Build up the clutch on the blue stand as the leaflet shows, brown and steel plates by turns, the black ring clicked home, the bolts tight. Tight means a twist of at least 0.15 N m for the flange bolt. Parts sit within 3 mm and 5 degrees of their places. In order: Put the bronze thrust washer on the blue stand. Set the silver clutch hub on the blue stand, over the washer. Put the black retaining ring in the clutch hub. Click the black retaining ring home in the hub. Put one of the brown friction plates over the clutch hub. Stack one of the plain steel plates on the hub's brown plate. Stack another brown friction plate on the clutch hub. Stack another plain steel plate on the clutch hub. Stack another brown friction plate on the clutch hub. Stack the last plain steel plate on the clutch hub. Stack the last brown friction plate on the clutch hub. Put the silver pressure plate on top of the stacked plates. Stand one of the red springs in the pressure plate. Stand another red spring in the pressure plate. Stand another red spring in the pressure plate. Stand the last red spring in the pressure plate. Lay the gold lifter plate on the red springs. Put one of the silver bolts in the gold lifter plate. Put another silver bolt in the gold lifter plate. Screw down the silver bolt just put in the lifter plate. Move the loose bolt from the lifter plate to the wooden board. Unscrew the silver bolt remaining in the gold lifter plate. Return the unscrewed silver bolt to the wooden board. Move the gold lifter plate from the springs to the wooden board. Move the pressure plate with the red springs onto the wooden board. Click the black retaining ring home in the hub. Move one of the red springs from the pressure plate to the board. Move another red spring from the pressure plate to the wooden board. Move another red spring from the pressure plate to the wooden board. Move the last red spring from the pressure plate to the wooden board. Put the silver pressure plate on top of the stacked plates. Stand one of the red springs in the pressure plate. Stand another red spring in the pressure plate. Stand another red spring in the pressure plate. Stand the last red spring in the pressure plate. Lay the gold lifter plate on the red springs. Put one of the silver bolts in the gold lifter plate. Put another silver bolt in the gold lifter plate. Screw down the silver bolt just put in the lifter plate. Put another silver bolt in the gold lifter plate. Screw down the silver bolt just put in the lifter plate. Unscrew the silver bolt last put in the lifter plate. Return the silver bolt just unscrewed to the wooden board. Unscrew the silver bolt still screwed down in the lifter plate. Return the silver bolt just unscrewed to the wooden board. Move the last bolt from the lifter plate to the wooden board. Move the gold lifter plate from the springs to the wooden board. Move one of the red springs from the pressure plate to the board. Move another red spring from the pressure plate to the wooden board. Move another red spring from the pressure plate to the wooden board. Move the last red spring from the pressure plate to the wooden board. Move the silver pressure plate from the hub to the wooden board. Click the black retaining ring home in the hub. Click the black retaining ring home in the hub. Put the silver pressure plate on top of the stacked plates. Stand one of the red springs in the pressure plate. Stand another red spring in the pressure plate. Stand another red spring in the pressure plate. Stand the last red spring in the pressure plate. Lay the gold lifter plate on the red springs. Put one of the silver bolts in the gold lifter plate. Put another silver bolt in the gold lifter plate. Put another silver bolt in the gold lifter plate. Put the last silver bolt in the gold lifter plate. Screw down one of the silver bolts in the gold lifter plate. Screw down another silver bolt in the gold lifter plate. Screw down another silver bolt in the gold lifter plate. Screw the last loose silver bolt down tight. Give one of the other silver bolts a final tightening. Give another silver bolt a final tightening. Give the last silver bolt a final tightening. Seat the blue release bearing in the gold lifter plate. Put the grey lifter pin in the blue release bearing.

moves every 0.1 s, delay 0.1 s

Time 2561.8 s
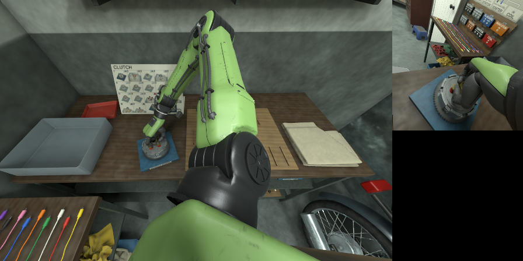C552 R456635335501599488426493433005t518533607i518562608m506544568r490541560e515532354 E434552

Rm500500502r500499504
Rm500500502
Rm500500502
R500500499500499500500
R500500499502494500500
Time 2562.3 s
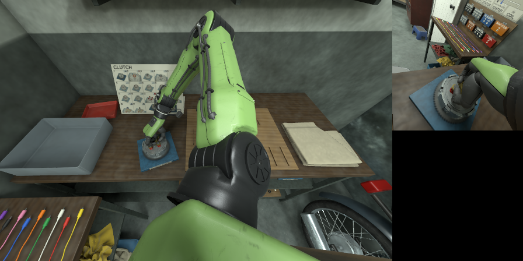C552 R457635335501599488426493433005t518533607i518562608m506543573r490540566e515532354 E434552

R500500499504488501500
R500500499505484502500
R500500499505484502500
R500499499504484501500
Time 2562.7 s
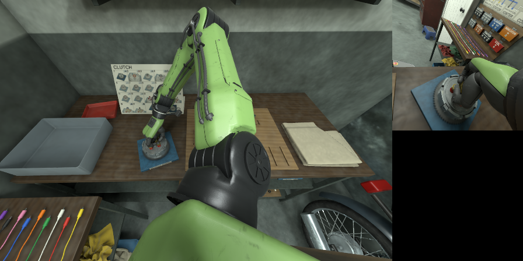C552 R457635335501600493437495423005t518533607i518562608m507543574r490540566e510530353 E434552

R500499499503484500500
R500500499503484500500
R500500499503484501500
R500500499502484501500
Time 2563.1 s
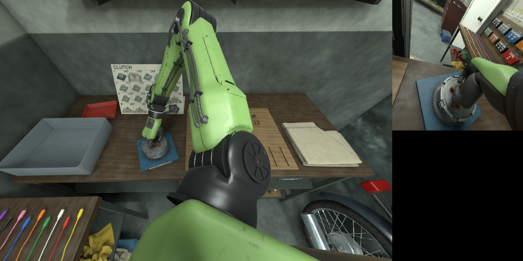C552 R457635335501600498457499410005t518533607i518562608m507543574r490540566e501527351 E434552

R500500499501484500500
R500500499500484500500
R500500499499484500500
R500500500499484499500
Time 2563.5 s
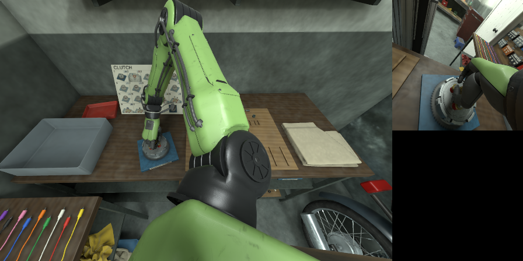C552 R457636334500600500481500402005t518533607i518562608m507543574r490540566e493526349 E434552

R500500500498484499500
R500500499497485500500
R500500499497486500500
R500500500498491500500
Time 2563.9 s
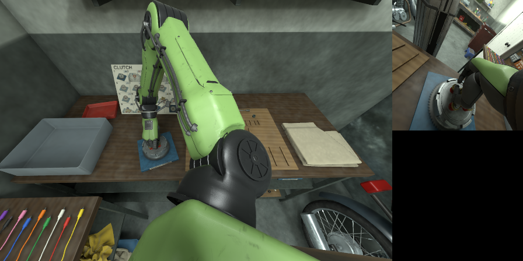C552 R457635334501600498504497400005t518533607i518562608m507543574r490540566e485526346 E434552

hold
hold
Rt500504500i501495500
Ri501494500
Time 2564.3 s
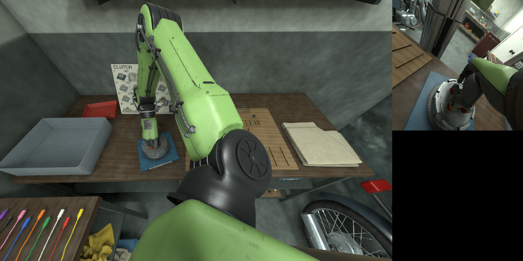C552 R457635334501600496512496401005t518533607i518562608m507543574r490540566e482526345 E434552

hold
Rt500497499i501494499
Rt499498499i500499499
Rt500501498i501496497m500500499r500500499
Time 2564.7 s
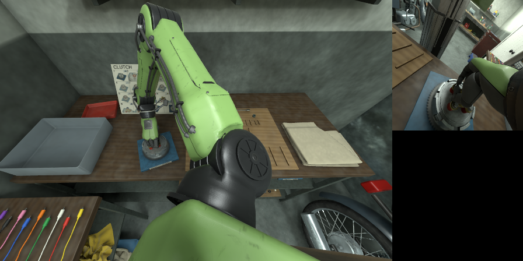C552 R457635334501600496512496401000t518535607i519557609m506543574r490540566e482526345 E434552

Rt500504498i500496497m500500497r500500497
Rt501505498i501495497
Rt501505498i501493497m500500497r500500497
R500500500502506500500t500506497m500500497r500500497
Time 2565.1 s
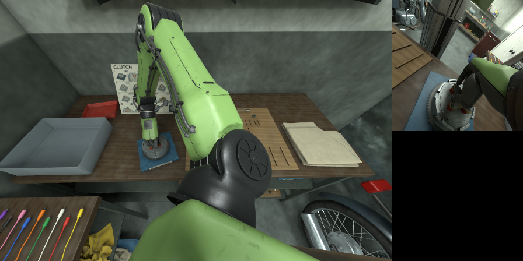C552 R457635334501600496512496401000t518535606i519556608m507543572r490540563e482526345 E434552

R500500500503513500500t500507497i501492496m500500497
R500500501503517500500t500508497m500500497r500500497
R500500501502517500500i502492495m500500497r500501497
R500500501501517500500m500500497
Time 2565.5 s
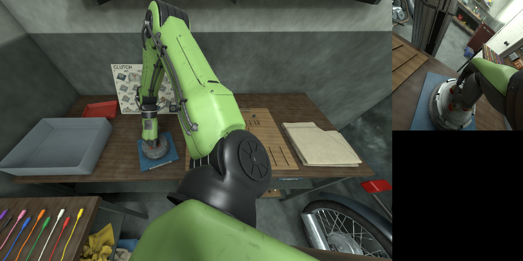C552 R457635334501600499496499400000t518535606i519555608m507544569r490540560e487526347 E434552

R500500501501517500500
R500500501500517500500m500500497r500501498
R500500501499517500500
R500501501498517500500
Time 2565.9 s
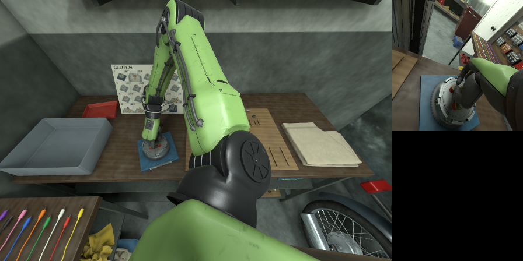C552 R457636335501600500471500404000t518535607i520556608m507544565r490541557e496526350 E434552

R500501501498516500500t500507496m500501499r500501499
R500500501497516500500
R500500501496517499500
R501500501496517499500
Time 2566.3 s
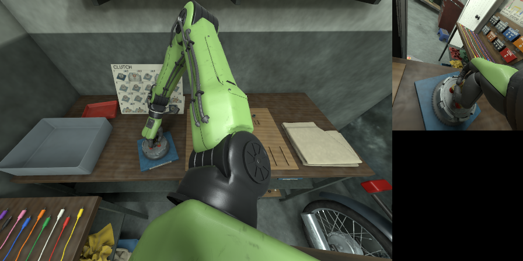C552 R456635335500600497449498414000t518535606i520555608m507544563r490543556e505528352 E434552

R501500501496516499500
R501500501494516498500
R500500501494515498500t500506497i500493497
R500500501496509499500t500502499i500498499
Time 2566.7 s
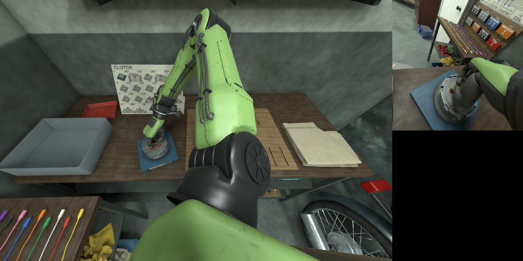C552 R457636335501599490429494430000t518535606i520556608m507545563r490543556e513531354 E434552

Rt500499500i500501500
Rt500497500i500502500
R500501500500500500500t500496501i500504500
Rt500498500i500505500m500500502r500499502
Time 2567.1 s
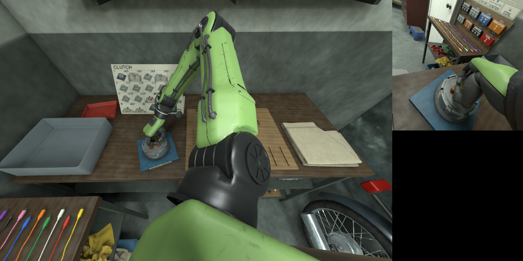C552 R457635335501599486423492436001t517535606i519556608m507545563r490543556e516533354 E434552

Ri499504499m500499506r500499505
Rm500498507r500499506
Rm500499507r500499506
Rm500500505r500499505
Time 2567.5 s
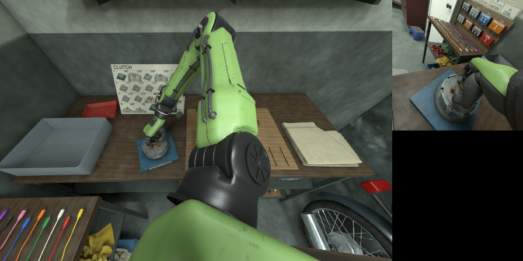C552 R457635335501599486423492437004t517533606i519561608m507543568r490542560e516533354 E434552

Rr500499504
Rm500501502
hold
R500499500501499500500
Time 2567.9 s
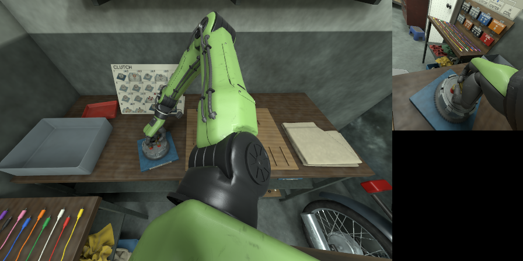C552 R457635335501599486423492437005t517533606i518562608m507544573r490540566e516533354 E434552

R500499499503493501500
R500500499505487502500
R499500499505484502500
R499500499505483501500
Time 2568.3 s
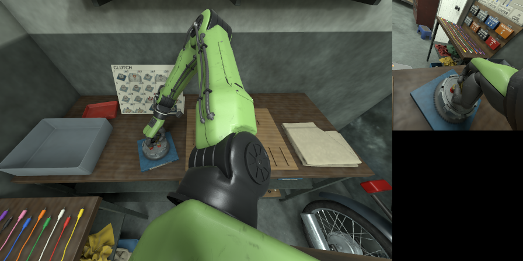C552 R457636335501600491432494427005t517533606i518562608m507544574r490540566e513531353 E434552

R499500499504483501500
R500500499504484501500
R500500499503484501500
R500499499503483501500
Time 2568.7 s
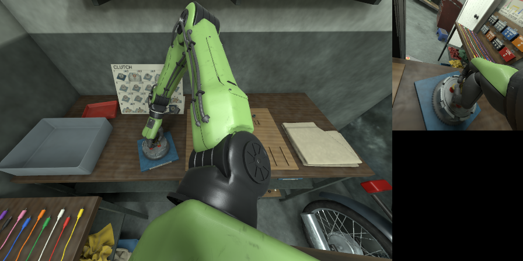C552 R457635335500600498452498412005t517533606i518562608m507544574r490540566e505528352 E434552

R500500499502483500500
R500500499501484500500
R500500499500484500500
R501500499500483500500
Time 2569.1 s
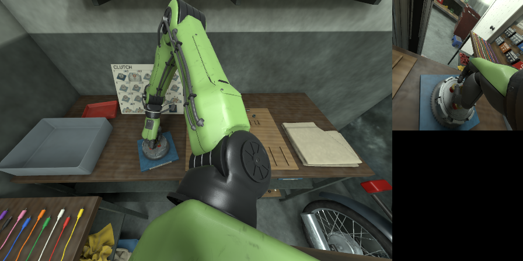C552 R457635335500600500476500403005t517533606i518562608m507544574r490540566e496526349 E434552

R500500500499483500500
R500499500498483500500
R500500499498484499500
R500500499497485499500
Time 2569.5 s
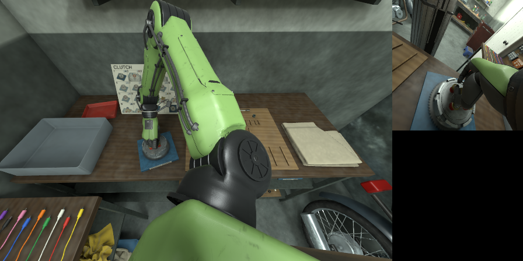C552 R457635334500600498502498400005t517533606i518562608m507544574r490540566e487526347 E434552

R500500499498490500500
R500500500
hold
Rt500504500i500496500
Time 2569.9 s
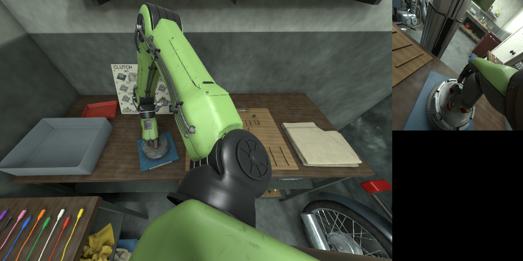C552 R457635334500600496513496401005t517533606i518562608m507544574r490540566e482526345 E434552

Rt500505500i500495500
hold
Ri501495500
Rt500497500i501495500
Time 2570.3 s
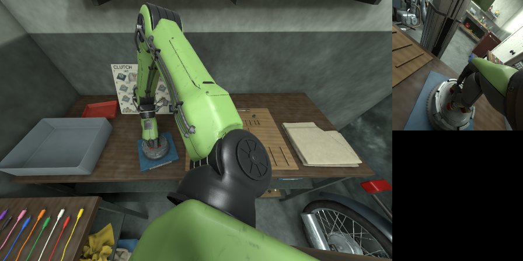C552 R457635334500600496513496401000t517536607i518557608m507544574r490540566e482527345 E434552

Rt500498499i500499499
Rt501502498i501497497m500500498r500500499
Rt501506497i501495496m500500497r500500497
Rt501506497i501494496m500500497
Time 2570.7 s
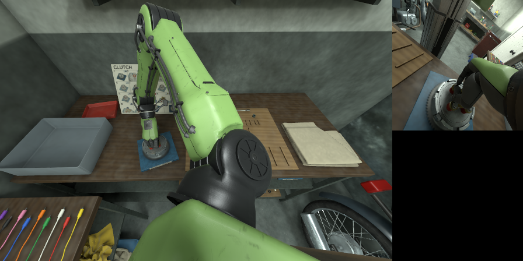C552 R457635334500600496513496401000t518535606i519556608m507544573r490540565e482526345 E434552

Rt500507497i501492496m500500497r500500497
Rm500500497r500500497
Rm500500497
R500500500500501500500m500500497r500500497
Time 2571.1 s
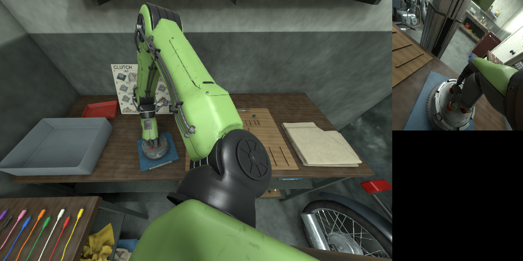C552 R457635334500600496513496401000t518535606i519556608m507544569r490540561e482526345 E434552

R500500501501507500500m500500497r500501497
R500500501503513500500
R500500501503516500500m500500497r500501498
R500500501502516500500
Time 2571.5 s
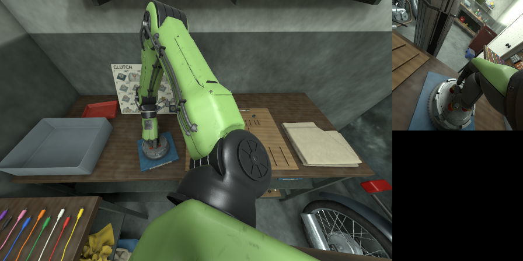C552 R457635334500600499500499400000t518536606i519556608m507544566r490541558e485526346 E434552

R500500501501516500500
R500500501501516500500m500501498r500501499
R500500501500517500500
R500500501500517500500
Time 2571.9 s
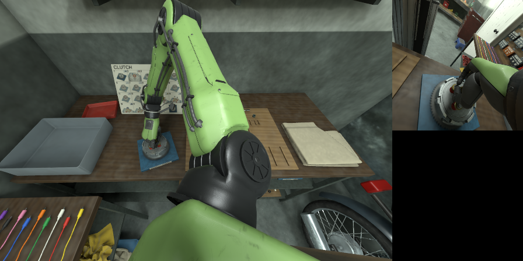C552 R457635335500600500476500403000t518535606i519556608m507545563r490542557e493526349 E434552

R500500501499516500500
R500500501498516500500
R500500501497516500500
R500500501497516500500
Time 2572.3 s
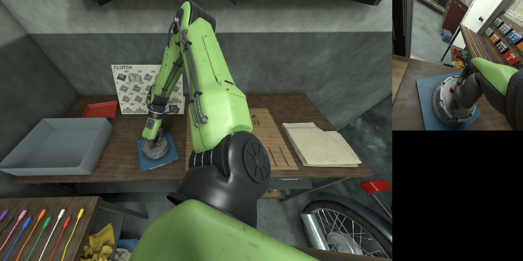C552 R457636335500600498453499412000t518536606i519556608m507545562r490542556e502527351 E434552

R499500501496516499500
R500500502495516499500
R500501502495516498500
R500501501495514498500t500505497i501494497
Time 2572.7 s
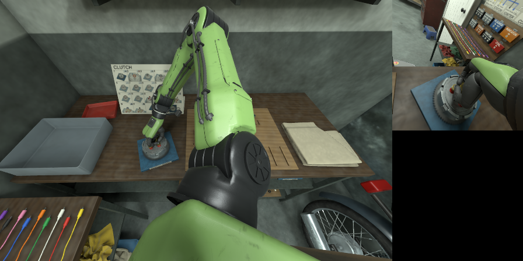C552 R456635335501600492433494426000t518536606i519556608m507545562r490543556e511530353 E434552

R500500501497509499500t500502499i500498499
Rt500499500i500501500
Rt500498500i500502500
R500500500t500496501i500504500
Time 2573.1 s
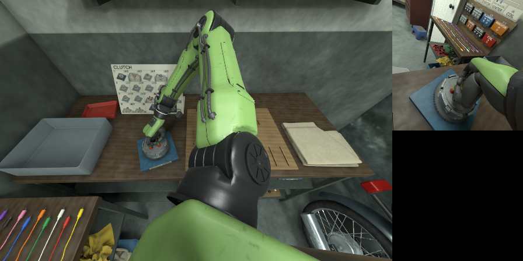C552 R456635335501599488425493434000t517536606i518556608m507545562r490542556e515532354 E434552

Rt500498500i499505500m500499503r500499502
Rt500499500m500499506r500499505
Rr500499505
Rm499500506r500499506
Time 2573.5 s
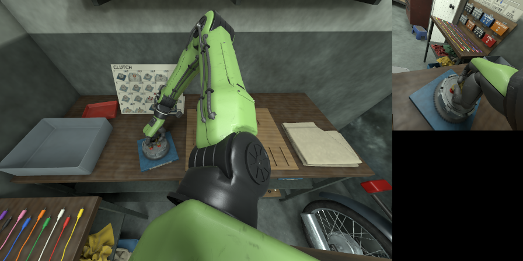C552 R456635335501599488425493434005t517533606i518561608m507544566r490541559e515532354 E434552

Rm499500506r500499505
Rr500499504
Rm500500503
Rm500500502
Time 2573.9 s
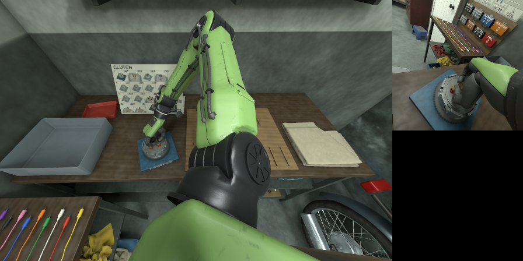C552 R456635335501599488425493434005t517533606i518562608m506544573r490540566e515532354 E434552

R500500500500499500500
R500500499502493501500
R500500499505487502500
R500500499505485502500
R500500499505484501500
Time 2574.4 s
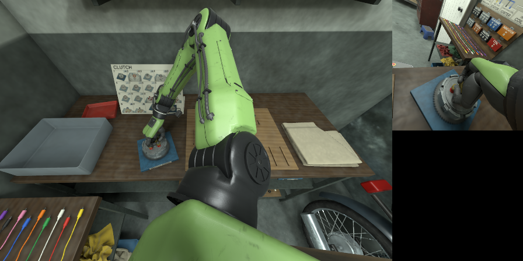C552 R457635335500600492435495424005t517533606i518562608m506543574r490540566e512531353 E434552

R500500498504484501500
R500500498503484501500
R500500499503484501500
R500499500502484500500
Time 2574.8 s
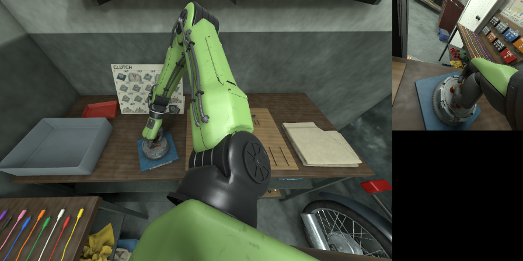C552 R457635335500600498455498411005t517533606i518562608m506543574r490540566e504528352 E434552

R500500499501484500500
R500500499501484500500
R500500499500484500500
R500500499500484500500
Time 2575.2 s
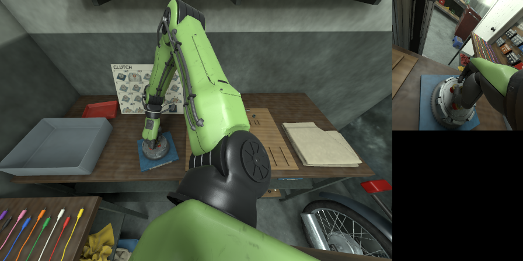C552 R457635334500600500478500403005t517533606i518562608m506543574r490540566e495526349 E434552

R500500500499484500500
R500500500498484500500
R500500500498484500500
R500500500497485499500
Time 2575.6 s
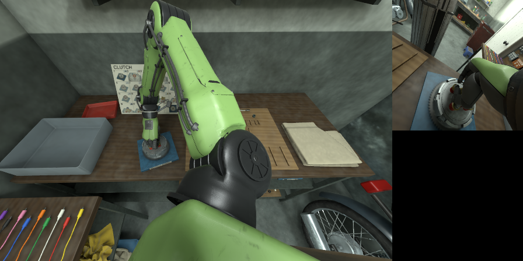C552 R457635334500600498502498400005t517533606i518562608m506543574r490540566e487526347 E434552

R500500499498491499500
hold
hold
Rt500504500i501495499
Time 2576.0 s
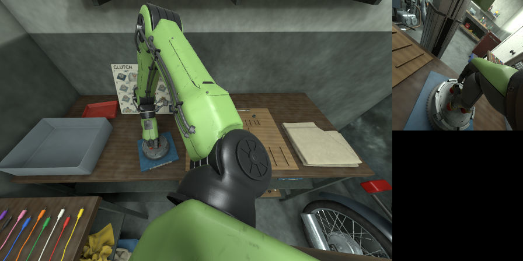C552 R457635334501600496513496401005t517533606i518562608m506543574r490540566e482527345 E434552

hold
Ri501495500
Rt500497500i500495500
Rt500497500i500495500
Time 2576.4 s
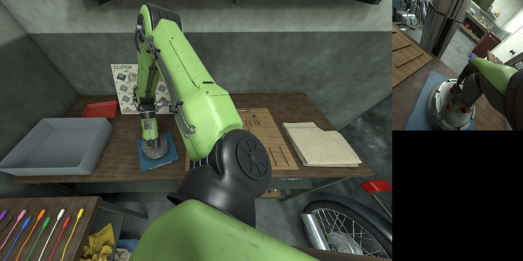C552 R457635334501600496513496401000t517536606i519557608m506544574r490540566e482527345 E434552

Rt500498500i500499500
Rt501503499i501498498m500500499r500500499
Rt501506497i501495496m500500497r500500497
Rt501507496i501493495
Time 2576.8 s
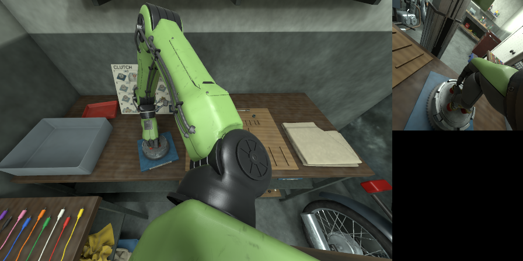C552 R457635334501600496513496401000t518535606i519556608m506544574r490540565e482527345 E434552

Ri501493496m500500497r500500497
Rt500507497i501492496m500500497r500500497
Rm500500497
R500500500500501500500i502492496m500500497r500500497
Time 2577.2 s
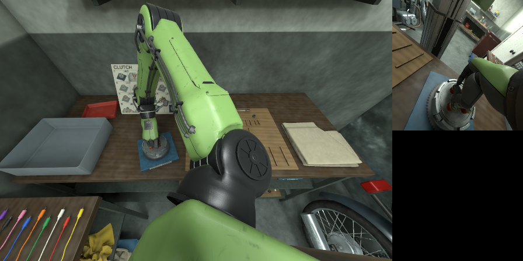C552 R457635334501600496513496401000t518535606i519556608m506544570r490540561e482527345 E434552

R500500500501507500500m500500497r500501497
R500500501503513500500
R500500501503516500500m500500497r500501498
R500500501502517501500
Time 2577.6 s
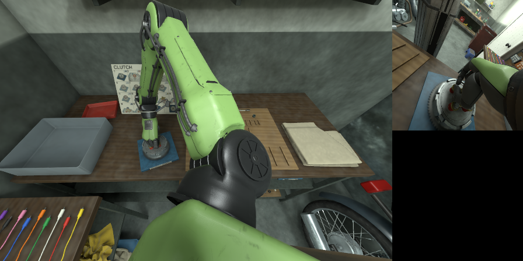C552 R457635334501600499500499400000t518535606i520556608m506544566r490541558e485526346 E434552

R500500501501517501500
R500500501501517500500t501508496m500501498r500501499
R500500501500517500500
R500500501499517500500
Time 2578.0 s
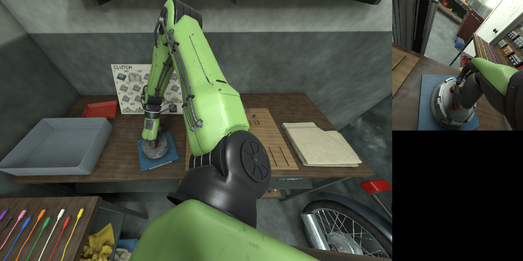C552 R457635334500600500475500403000t518535606i520556608m506544564r490542557e494526349 E434552

R500500501498517500500
R500500501498517500500
R500500501497517499500
R500500501496517499500
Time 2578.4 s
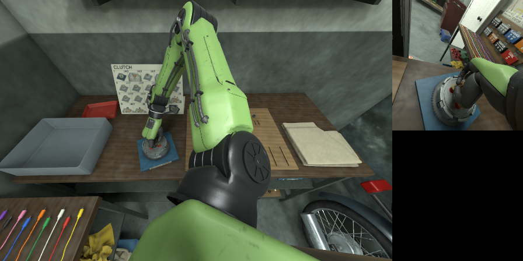C552 R456635335500600498451498413000t518535606i520556608m506545563r490542556e503527351 E434552

R500501501496516499500
R501501501495516499500
R501500501495517498500
R500501501494515498500t500505497i500494496r500501499
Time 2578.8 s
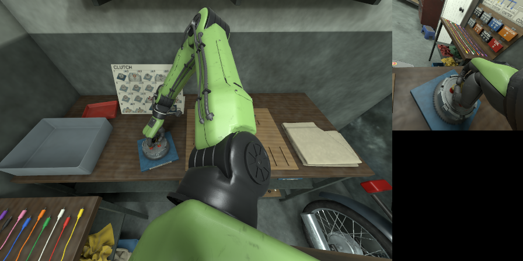C552 R457635335501600491431494428000t518536606i520556609m506545563r490542556e512531353 E434552

R500501501496509499500t500502499i500498499r500501500
Rt500499500i500501500r500499500
R500500500t500498500i500502500r500499501
Rt500496500i500504500
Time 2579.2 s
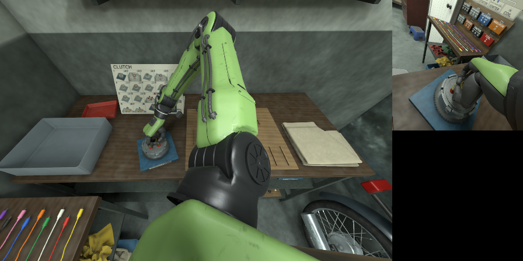C552 R456635335501599486423492436000t518535606i520556608m506545563r490542556e516533354 E434552

Rt500497500i500505500m500500501r500500501
Ri499504500m500499505r500499505
Rm500498507r500498506
Rm500499508r500498506
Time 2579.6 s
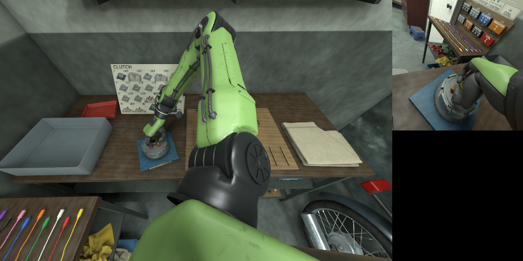C552 R456635335501599486423492436005t518532606i519561608m506544566r490541559e516533354 E434552

Rm500500506r500499505
Rm500501504r500500503
Ri499500500
hold
R500499500501499500500m500500501r500500501
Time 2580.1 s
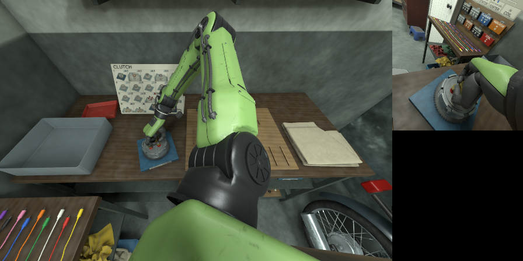C552 R456635335501599486424492436005t518532606i518562608m506544573r490540565e516533354 E434552

R500499500503494501500
R500500499505487502500
R500500498505484502500
R500500498505483501500
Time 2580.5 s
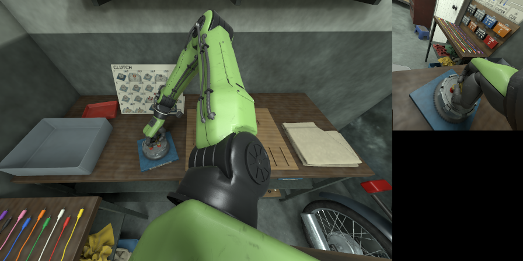C552 R456636335500600491430493429005t518532606i518562608m506544574r490540566e513531353 E434552

R500500499504483501500
R500500499504484501500
R500500499503484501500
R500500499502483500500
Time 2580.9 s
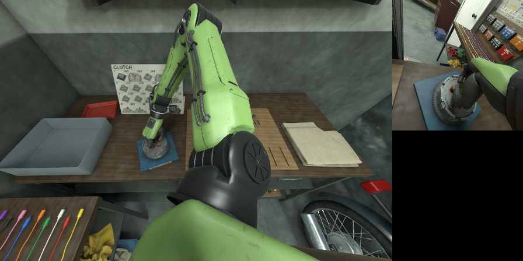C552 R457636335500600497450498413005t518532606i518562608m506544574r490540566e505528352 E434552

R500499499501483500500
R500500499501484500500
R500500500501484500500
R500500500500483500500
